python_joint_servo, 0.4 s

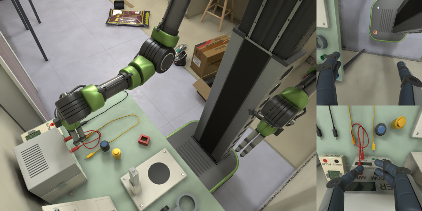R joints -11 23 76 -39 -93 -90, 630 -181 159, 11 4 -99, -16 99 2, 24, tips 0 -21 146, 12 20 147, -12 20 147. L joints 1 -58 141 0 -112 -1, 93 220 152, 20 0 -98, -98 0 -20, 126, tips 0 75 145, 12 -74 147, -12 -74 147. Torso joints 714. Base. Camera 624 283 873, -38 -46 -81, -81 59 4
right.servo_j([-0.193, 0.398, 1.334, -0.680, -1.629, -1.579])
right.gripper.move(0.024)
right.move_thumb(0.000, -0.021, 0.146)
right.move_index(0.012, 0.020, 0.147)
right.move_middle(-0.012, 0.020, 0.147)
left.servo_j([0.015, -1.008, 2.455, -0.003, -1.946, -0.015])
left.gripper.move(0.126)
left.move_thumb(0.000, 0.075, 0.145)
left.move_index(0.012, -0.074, 0.147)
left.move_middle(-0.012, -0.074, 0.147)
torso.move(0.714)
base.move(0.000, 0.000, 0.000)

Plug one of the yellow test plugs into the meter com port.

right.servo_j([-0.309, 0.436, 1.115, -0.681, -1.588, -1.347])
right.move_thumb(0.000, -0.022, 0.146)
right.move_index(0.012, 0.021, 0.147)
right.move_middle(-0.012, 0.020, 0.146)
left.servo_j([0.010, -1.009, 2.455, -0.001, -1.946, -0.010])
